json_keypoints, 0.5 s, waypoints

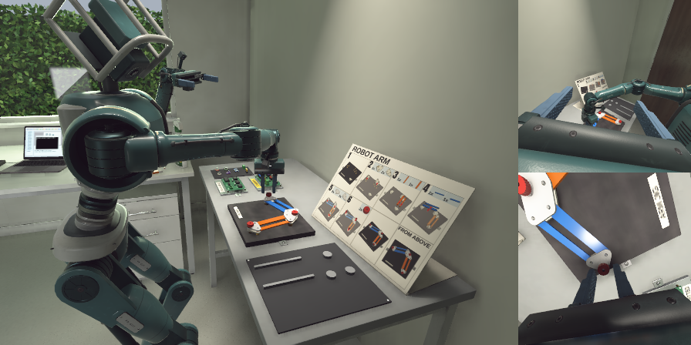R 511 93 64, 1 0 -100, -97 26 -1, 31. L 305 278 453, 59 -81 -7, -81 -58 -12, 110. Base. Camera 170 -864 523, 28 89 -36, 96 -29 2
{"right": {"points": [510.3, 93.8, 184.2, 535.5, 86.9, 64.3, 486.4, 99.9, 64.0]}, "left": {"points": [234.6, 374.6, 461.3, 252.4, 240.2, 445.5, 357.5, 315.3, 460.6]}, "base": [0.0, 0.0, 0.000]}

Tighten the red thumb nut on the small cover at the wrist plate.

{"right": {"points": [479.5, 31.7, 224.2, 521.4, 26.6, 109.0, 471.3, 30.6, 101.8]}, "left": {"points": [234.5, 374.5, 461.4, 252.4, 240.1, 445.5, 357.4, 315.1, 460.6]}, "base": [0.0, -0.1, 0.000]}
